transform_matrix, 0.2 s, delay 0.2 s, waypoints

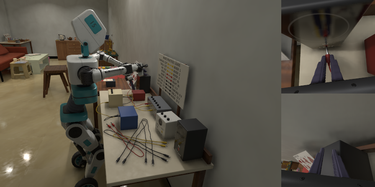R 697 231 229, 68 60 -42, -7 -52 -85, 25. L 580 274 49, 38 -2 -93, -5 -100 0, 13. Base. Camera -70 -1411 696, 37 85 -36, 92 -39 4
right matrix: 0.730 -0.072 0.680 0.697 -0.609 -0.521 0.599 0.231 0.311 -0.851 -0.424 0.229; gripper: 0.025
left matrix: 0.925 -0.051 0.375 0.580 -0.047 -0.999 -0.020 0.274 0.376 0.001 -0.927 0.049; gripper: 0.013
base: 0.000 0.000 0.000

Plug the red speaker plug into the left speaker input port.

right matrix: 0.733 -0.081 0.675 0.697 -0.607 -0.526 0.596 0.231 0.307 -0.847 -0.435 0.222; gripper: 0.026
left matrix: 0.926 -0.052 0.374 0.589 -0.048 -0.999 -0.021 0.275 0.375 0.002 -0.927 0.048; gripper: 0.000
base: 0.000 0.000 -0.001
